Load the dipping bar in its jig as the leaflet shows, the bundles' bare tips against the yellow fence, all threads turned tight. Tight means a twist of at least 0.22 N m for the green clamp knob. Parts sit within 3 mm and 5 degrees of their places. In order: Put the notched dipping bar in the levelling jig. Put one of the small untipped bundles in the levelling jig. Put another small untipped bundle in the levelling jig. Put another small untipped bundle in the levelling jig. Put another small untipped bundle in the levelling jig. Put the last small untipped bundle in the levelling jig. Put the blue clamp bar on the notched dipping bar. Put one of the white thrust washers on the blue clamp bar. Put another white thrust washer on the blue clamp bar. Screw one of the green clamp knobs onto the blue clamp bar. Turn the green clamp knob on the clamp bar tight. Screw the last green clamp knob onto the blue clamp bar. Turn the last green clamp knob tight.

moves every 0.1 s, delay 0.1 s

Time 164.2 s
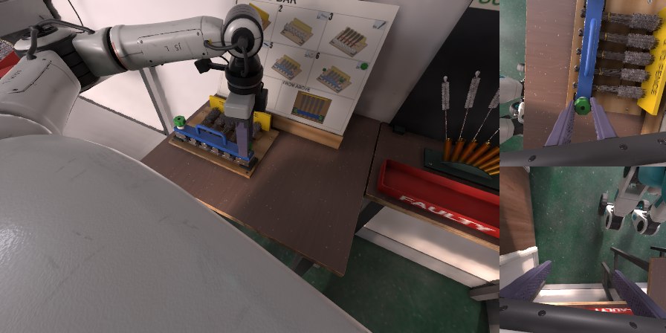C552 R607562230500600500421500561128e614524161 L495600343500600500522500598032e421541337 E538552

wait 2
L500500500500521500500e500496500
L500500500500543500500
L500500500500550500500
L500500500500551500500
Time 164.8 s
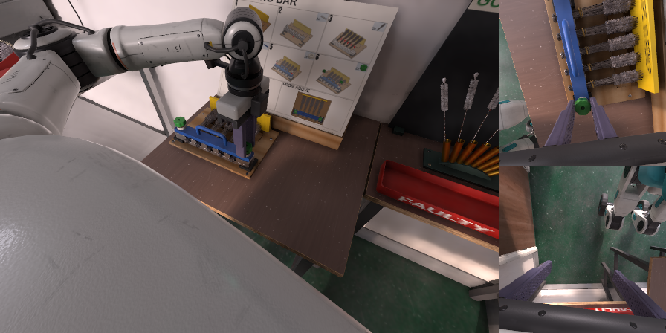C552 R607563230500600500421500561128e614524161 L495601343500600500559500581032e421541337 E538552

L500500500500551500500
L500500500500551500500
L499500500500551500500
L499500500500551500500e500497500
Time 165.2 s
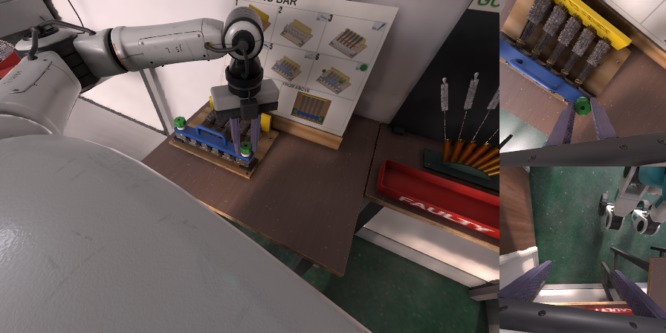C552 R607563230500600500421500561128e614524161 L496601343500600500599500517032e421542337 E538552

L499500500500551500500
L500500500500551500500
L500500500500551500500
L500500500500551500500
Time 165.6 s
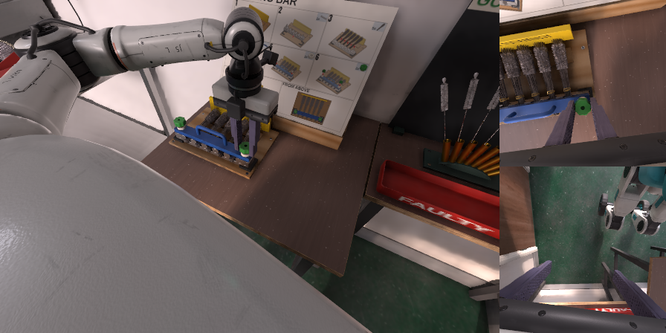C552 R607563230500600500421500561128e614524161 L496601343500600500582500443032e421541337 E538552

L499501500500551500500
L499501500500551500500
L499501500500551500500e500497500
L499501500500551500500
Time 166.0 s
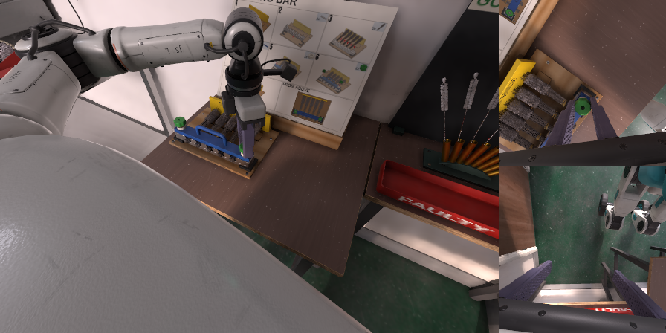C552 R607563230500600500421500561128e614524161 L496601343500600500519500402032e421541337 E538552

L499501500500551500500
L500501500500551500500
L500500500500551500500
L500500500500551500500
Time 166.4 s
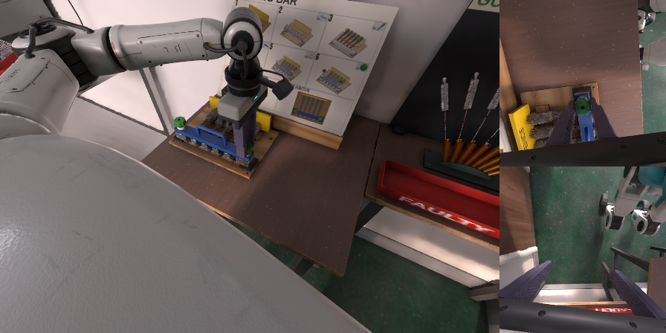C552 R607562230500600500421500561128e614524161 L495601343500600500445500416030e421541336 E538552

L500501500500551500500e499497500
L500501500500551500500
L500501500500551500500
L500501500500551500500
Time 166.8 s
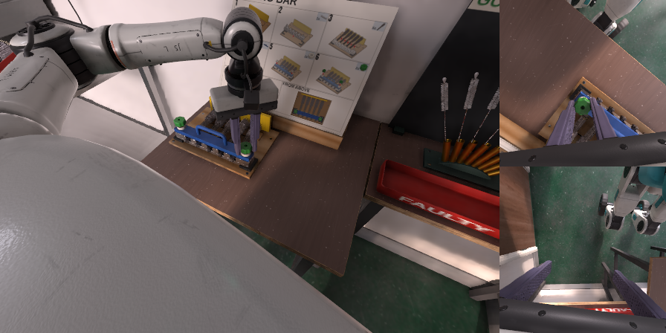C552 R607562230500600500421500561128e614524161 L495601343500600500402500478030e421540337 E538552

L500501500500551500500
L500501500500549500500
L500501500500540500500
L500501500500530500500
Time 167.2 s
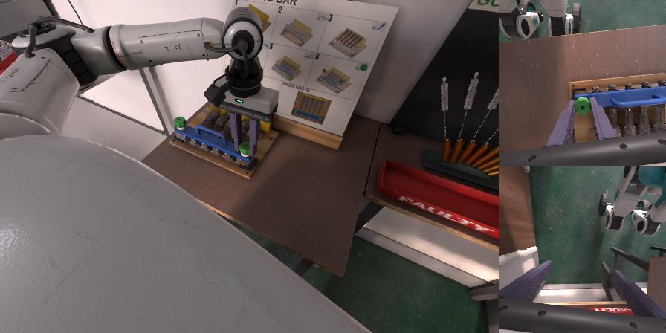C552 R607562230500600500421500561128e614524161 L496601343500600500413500549030e421540337 E538552

L499500500500517500500
hold
hold
L500500500
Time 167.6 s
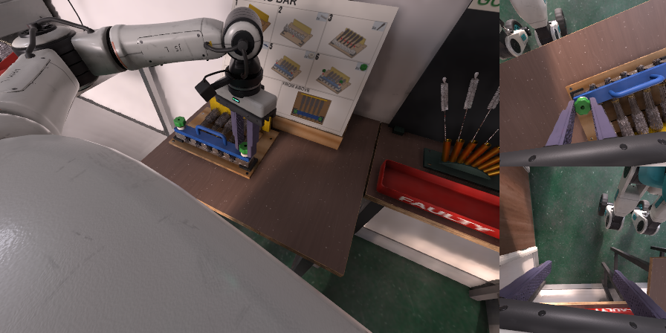C552 R607562230500600500421500561128e614524161 L495601342500600500425500566030e421541337 E538552

L500500500500502500500
L500500500500507500500
L500500500500513500500
L500500500500516500500
L500500500500515500500e498496500
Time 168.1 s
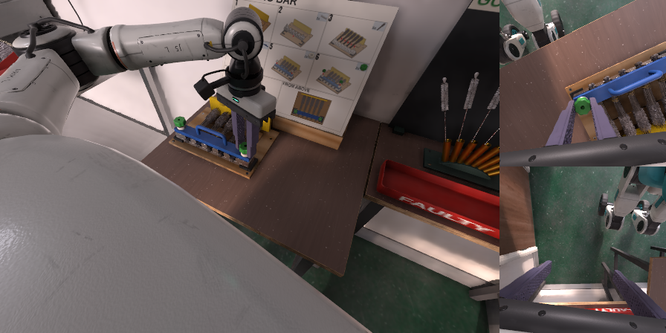C552 R607562230500600500421500561128e614524161 L496601342500600500431500572030e421541337 E538552

L500500500500510500500
hold
hold
L500500500500502499515
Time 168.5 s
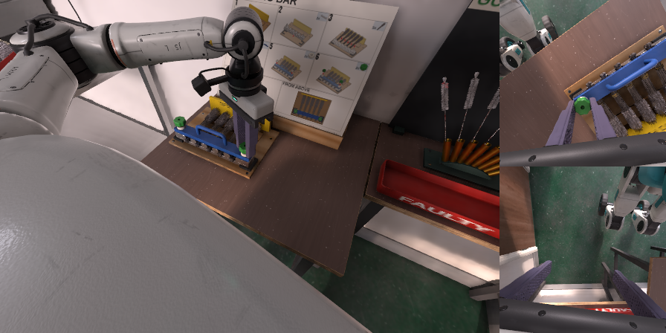C552 R607562230500600500421500561128e614524161 L496601342500600500441500581030e421540337 E538552

hold
L500500500500502500500
hold
hold
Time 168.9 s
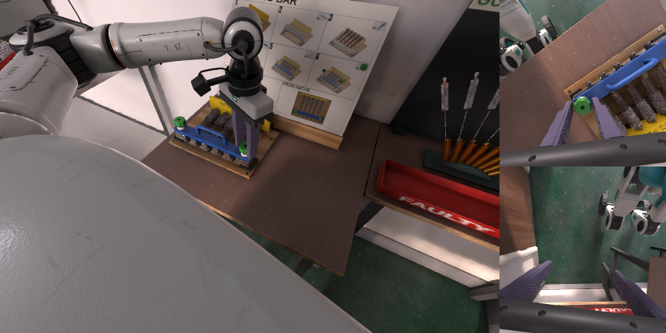C552 R607562230500600500421500561128e614524161 L496601342500600500442500581045e421540337 E538552

hold
L500499500
L499491500
L498480499
L496471497
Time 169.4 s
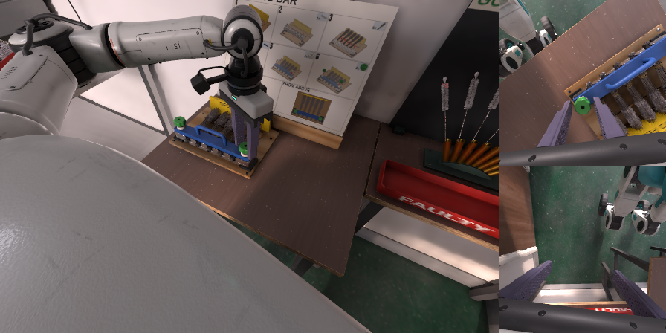C552 R607562230500600500421500561128e614524161 L495599342500600500442500582045e421539336 E538552

L494466495500500500513
L491466493
L489467490500500500529
L485469488
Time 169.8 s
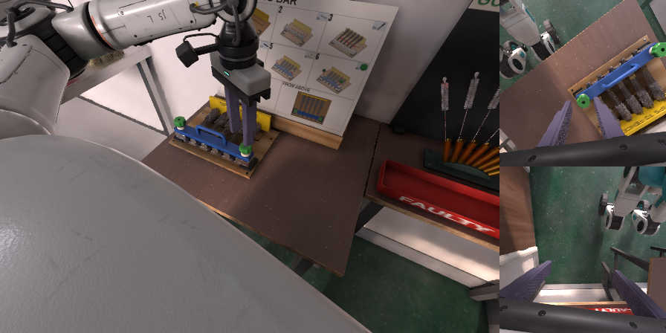C552 R607562230500600500421500561128e614524161 L493585340501600500442500582045e419535336 E538552

L482472485499500501540
L479474483499500501520
L478476482500500500511
L481481484
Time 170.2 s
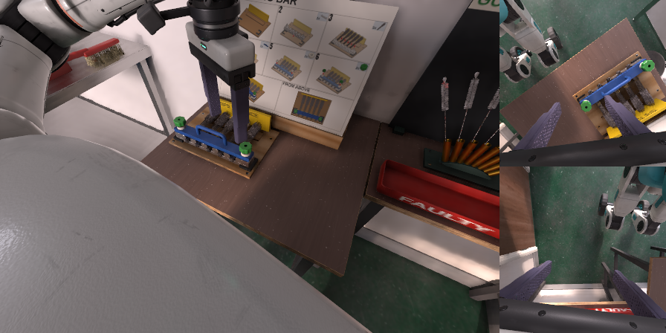C552 R607562230500600500421500561128e614524161 L485572334500600500442500582091e414531334 E538552

L486487488
L493493494499500501500
hold
hold
